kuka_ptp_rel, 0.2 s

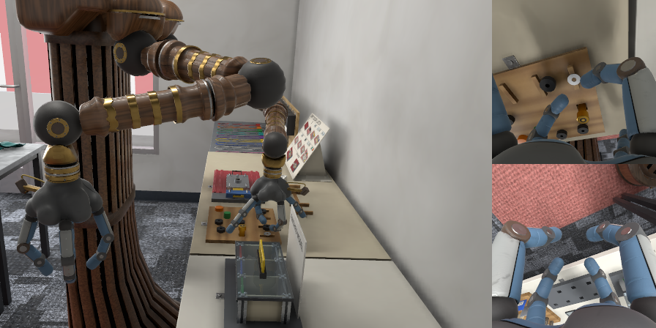R joints 37 87 103 122 100 81 0, 48 -721 199, 0 0 -100, 94 34 0, 60, tips 0 -40 179, 40 0 179, 0 40 179, -40 0 179. L joints 1 69 -102 92 -111 80 35, 496 -202 49, -1 1 -100, 49 -87 -1, 33, tips 0 27 163, 145 0 158, 0 -26 163, -146 0 157. Torso joints 463. Base. Camera 349 -1459 644, 5 96 -29, 100 -3 5

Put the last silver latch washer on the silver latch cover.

R: GRIP(59.7)
L: PTP_REL {A1 0.04, A2 -0.09, A3 -0.18, A4 0.01, A5 -0.38, A6 -0.27, A7 0.14}
L: GRIP(33.2)
